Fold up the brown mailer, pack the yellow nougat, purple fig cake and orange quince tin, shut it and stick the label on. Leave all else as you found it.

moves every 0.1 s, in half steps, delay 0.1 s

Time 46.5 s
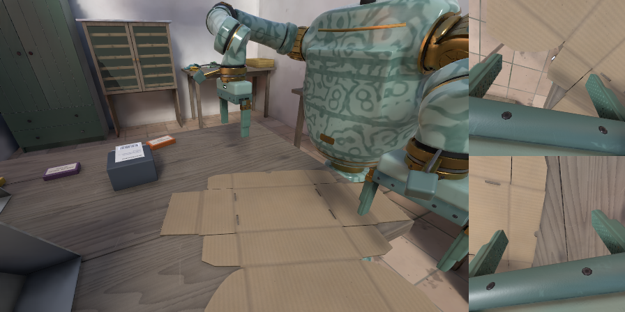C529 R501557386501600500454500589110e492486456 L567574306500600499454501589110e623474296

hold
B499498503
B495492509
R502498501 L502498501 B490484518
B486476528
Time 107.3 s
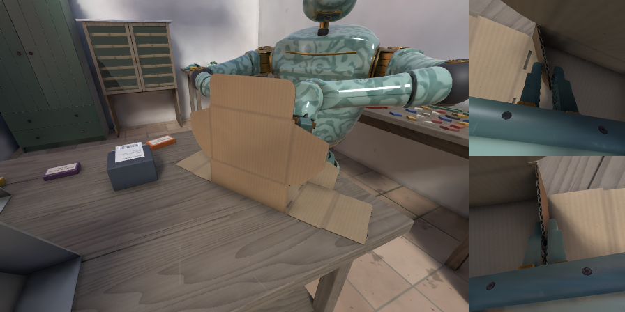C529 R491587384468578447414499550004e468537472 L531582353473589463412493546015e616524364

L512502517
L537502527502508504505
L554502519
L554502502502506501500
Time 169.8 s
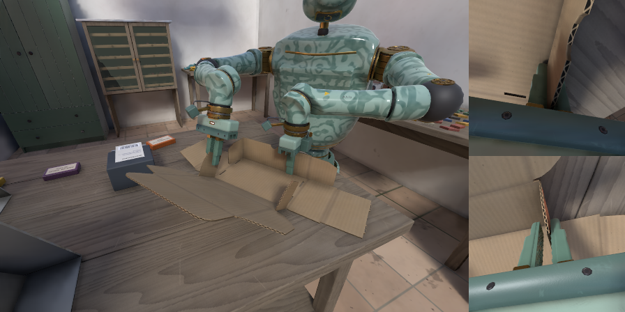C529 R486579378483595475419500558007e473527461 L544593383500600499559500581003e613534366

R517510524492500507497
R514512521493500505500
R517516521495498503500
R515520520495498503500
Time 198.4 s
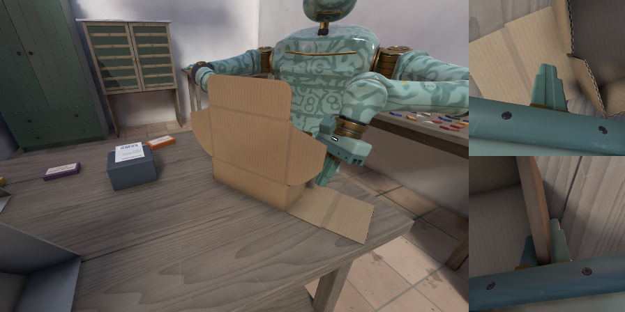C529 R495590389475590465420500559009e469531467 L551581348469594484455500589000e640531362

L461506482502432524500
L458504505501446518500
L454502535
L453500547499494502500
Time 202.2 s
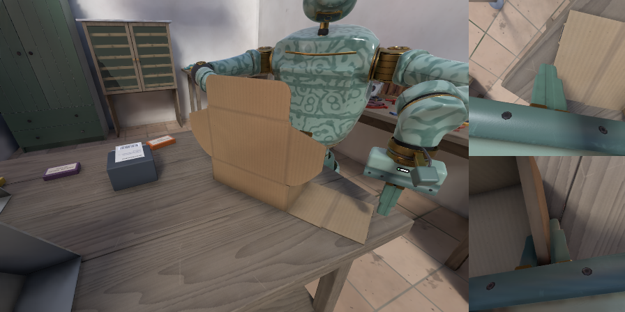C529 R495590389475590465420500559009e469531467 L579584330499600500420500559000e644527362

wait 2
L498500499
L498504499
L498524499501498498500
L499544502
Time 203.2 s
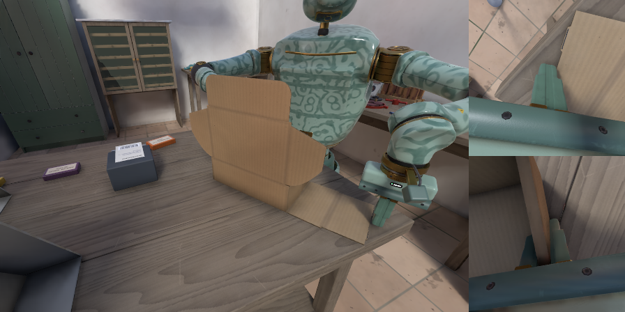C529 R495590389475590465420500559009e469531467 L579593330500600501419500559000e643532363

hold
L500508500
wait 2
L496506502
L488502509
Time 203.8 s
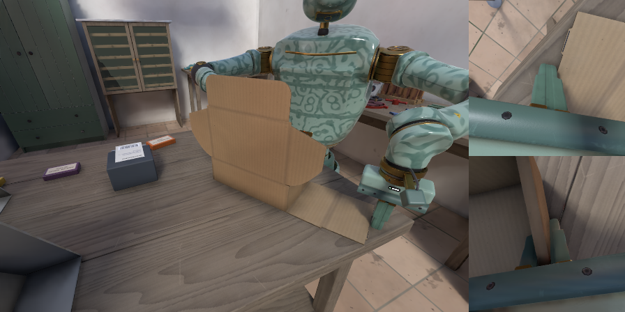C529 R495590389475590465420500559009e469532467 L579594330500600500419500559000e643533363

L484500510
hold
L493500502
hold
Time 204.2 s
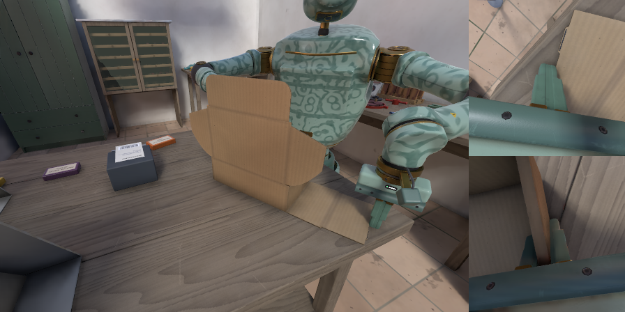C529 R495590389475590466420500560009e469531467 L579594331501600500419501559000e642532363

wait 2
L493494502
L493486502
L492476504
L491472505
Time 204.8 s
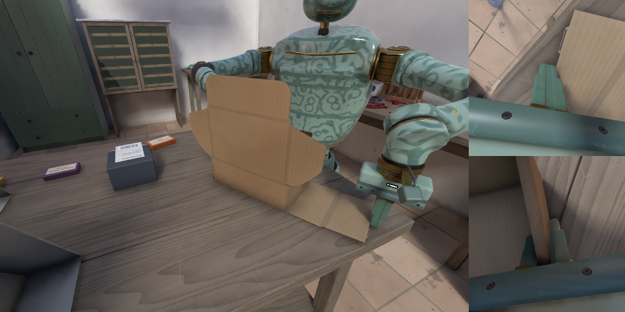C529 R495590389475590466420500560009e469531467 L579593331501600500419501559000e642532363

L488466506
L487464507
L483462509500500503500
L480464512
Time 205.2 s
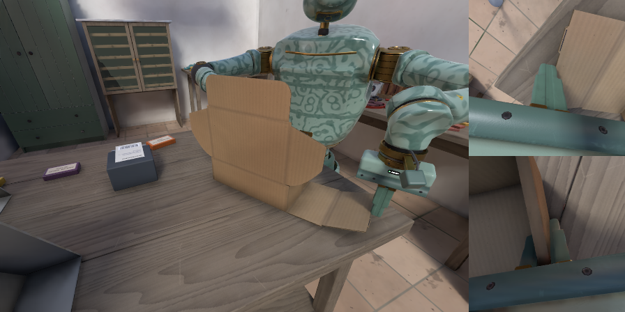C529 R495590389475590466420500560009e469531467 L577584332501600500419501559000e642527362

L476466514
L475470516
L475476516
L477484513
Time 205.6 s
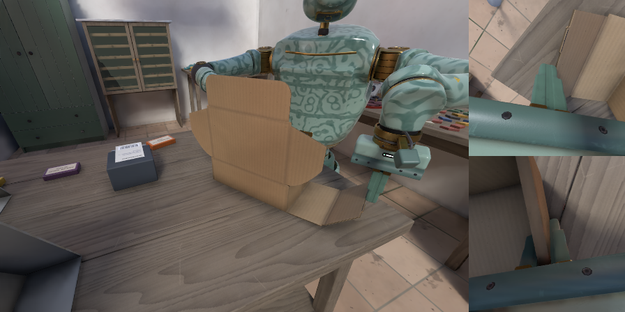C529 R495590389475590466420500560009e469531467 L573578335500600500419500559000e640524362

L477494513
L477500513500500500500
L476506514
L475506516
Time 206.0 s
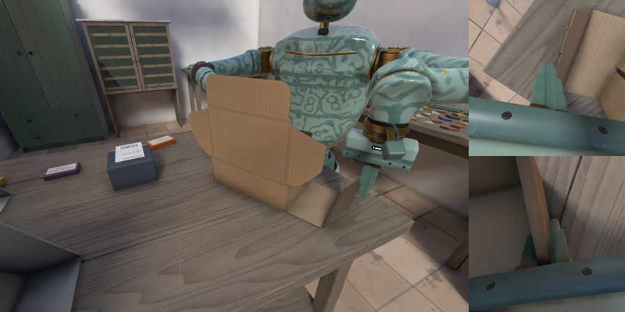C529 R495590389475590466420500560009e469531467 L570577337501600500419501559000e638523362

L476496517
L478480516
L474468517
L471462518503500502520
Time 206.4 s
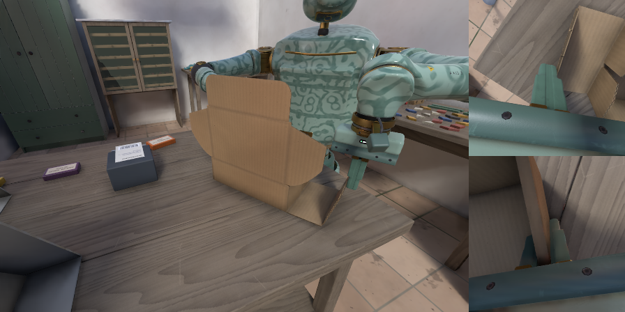C529 R495590389475590466420500559009e469531467 L565574341500600500419500559000e634522362

L471462518510500513500
L471466518517500524517
L464476523519500528500
L458486528517500526535
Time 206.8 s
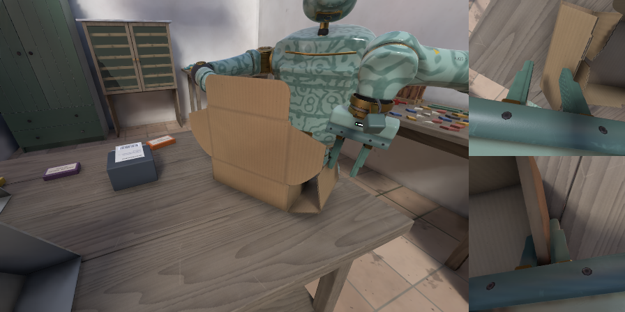C529 R495590389475590465420500559009e469532468 L559566345489599508420486559035e633519362

L462502526522500530500
L472512519525500533500
L487512507517500521500
hold
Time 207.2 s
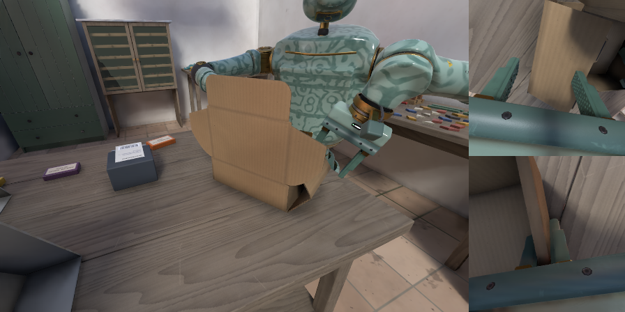C529 R495590389475590466420500559009e469531468 L553567350468592524426460555070e637526362

hold
L498502499500498500500
hold
L498502499500500500500
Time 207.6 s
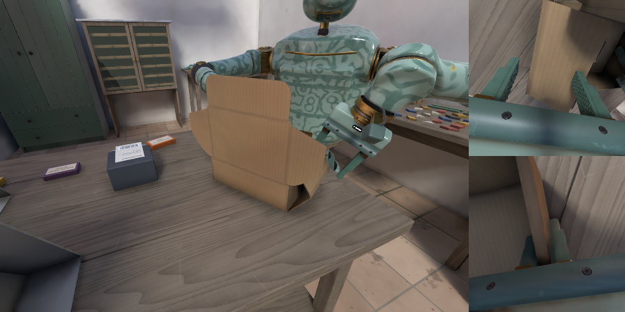C529 R495590389475590466420500559009e469531467 L552567350467591524426459554070e637526362

L496504499502500501518
L492514501504500508500
L489522504508502516518
L486528505510502520500
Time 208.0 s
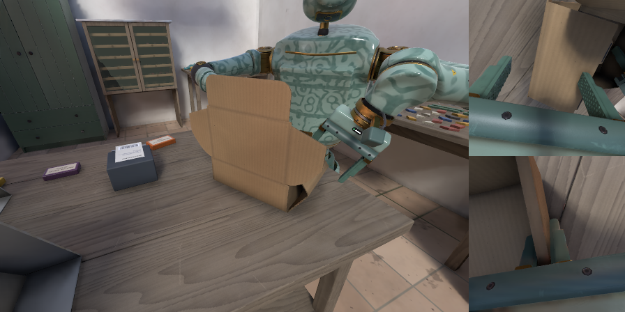C529 R495590389475590465420500559009e469531467 L552568350463589526428455553102e638528362

L484526508511502521489
L475520516508500519500
L463512524506500515482
L457508530505502514500
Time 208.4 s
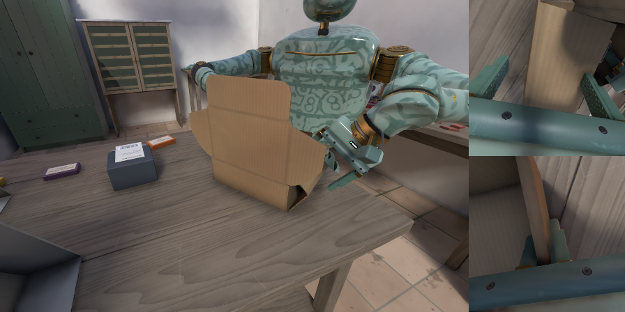C529 R495590389475590466420500559009e469531467 L546573354450580532437441550082e640536363

L459508526501500511497
L468510521494500498500
L478512516487498485496
L481512511482498478500
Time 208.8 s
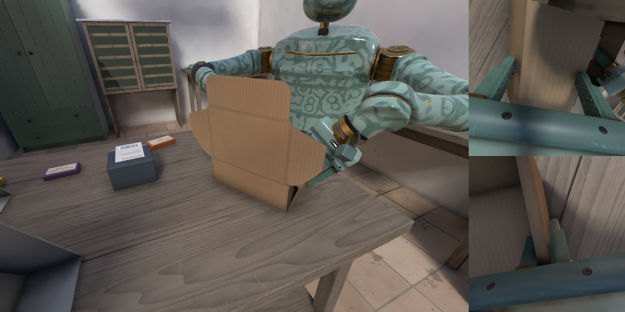C529 R495590389475590465420500559009e469531467 L539575359450582529437443552075e635537363

L484514510480498477495
L485516509479498476500
L491518505477498477496
L493518502478496480500
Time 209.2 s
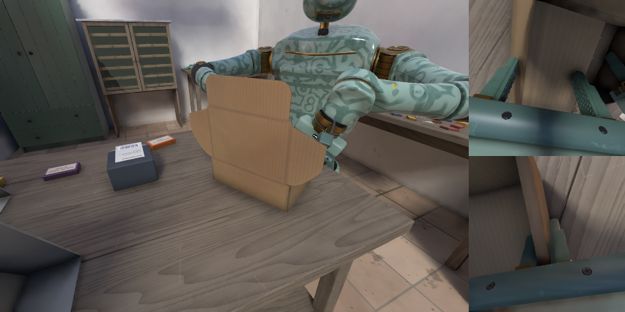C529 R495590389475590466420500559009e469531467 L537577360465593514427464558067e628531363

L493516502480496484497
L496516502483498486500
L496516502484498488493
L497520500480496490500
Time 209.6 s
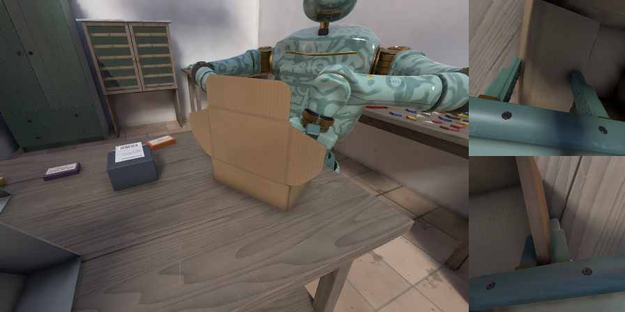C529 R495590389475590466420500559009e469531467 L538579360476597499422482561059e622528363

L497524500479496491492
L498526499479496491500
L497530500478496493482
L502534494476498504500
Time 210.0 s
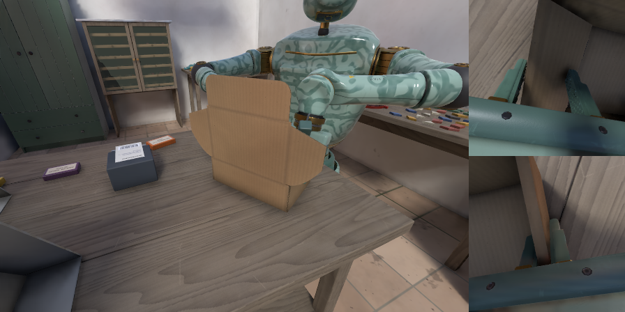C529 R495590389475590466420500560009e469532468 L539582358485597479420500559037e619526364

L500540497476500517490
L505532491482500519490
L504514488490500513470
L507504488493500505500
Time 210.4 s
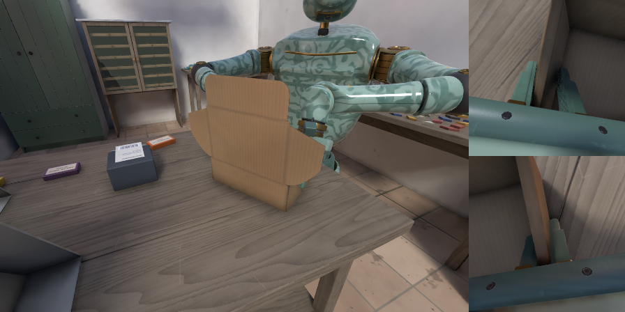C529 R495590389475590466420500560009e469532468 L540586357474591466420499560023e625530363

L507500488
L506498489
L505496491
hold
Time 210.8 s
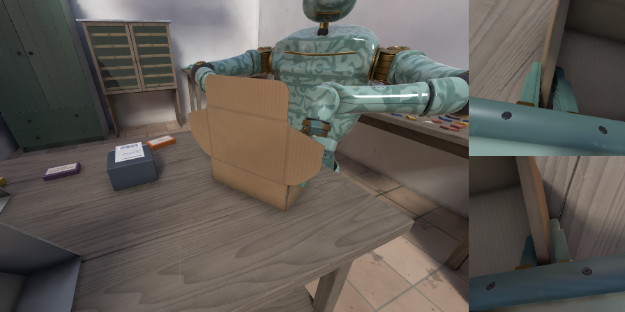C529 R495590389475590466420500560009e469531468 L541585356473590466420499560014e627530363

L499500494
hold
hold
L498508496500500500497
L498516496
